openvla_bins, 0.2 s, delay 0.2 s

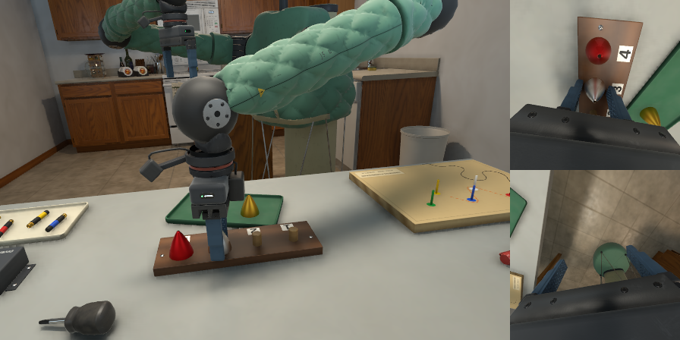R -211 -276 895, 5 94 35, -71 -21 67, 110. L -56 114 495, 5 94 34, 1 -34 94, 45. Camera 1102, -5 -94 -35

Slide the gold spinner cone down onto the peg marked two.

128 128 128 128 128 128 255 128 108 123 128 128 128 103
